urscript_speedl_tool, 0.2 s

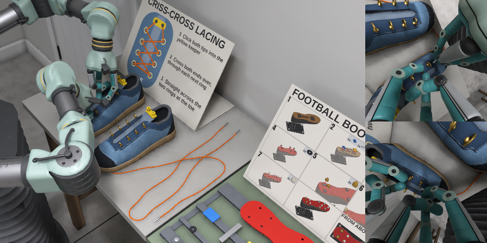R -279 904 974, 14 88 45, -68 42 -60, 7, tips 0 24 111, 6 0 145, -5 0 145. L -248 881 1011, -12 92 -36, -69 -34 -64, 21, tips 0 -28 101, 12 -7 147, -12 -7 147. Base. Camera 1000, 0 70 72, 100 0 0

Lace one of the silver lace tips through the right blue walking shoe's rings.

speedl(in_tool([-0.012, -0.012, -0.014, 0.11, 0.06, 0.00]), a=5) # right
rq_move(255) # right
set_thumb([0.000, 0.000, 0.000]) # right
set_index([0.000, 0.000, 0.000]) # right
set_middle([0.000, 0.000, 0.000]) # right
speedl(in_tool([-0.012, 0.018, -0.017, -0.03, 0.10, 0.03]), a=5) # left
rq_move(217) # left
set_thumb([0.000, 0.000, 0.005]) # left
set_index([0.000, 0.000, 0.000]) # left
set_middle([0.000, 0.000, 0.000]) # left
set_base([0.000, 0.000, 0.00])
